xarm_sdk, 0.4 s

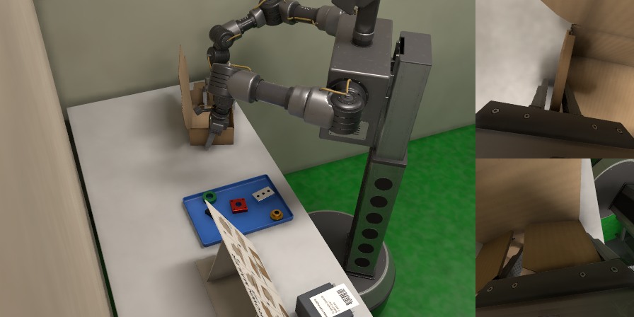R 557 -190 19, -14 46 -87, -97 -25 2, 105. L 543 34 19, 29 16 -94, 25 -96 -9, 26. Base. Camera 87 1541 1370, 16 -72 -68, -97 -23 1
right.set_servo_cartesian([557.4, -189.7, 19.3, 178.4, 28.9, -76.6])
right.set_gripper_position(808)
left.set_servo_cartesian([542.9, 33.7, 19.1, -174.8, -18.5, 13.0])
left.set_gripper_position(199)
base.move(0.0, 0.0, 0.0)

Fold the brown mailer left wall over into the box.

right.set_servo_cartesian([554.9, -188.7, 10.9, 175.8, 29.0, -77.3])
right.set_gripper_position(804)
left.set_servo_cartesian([546.8, 35.0, 2.9, -173.6, -22.0, 13.0])
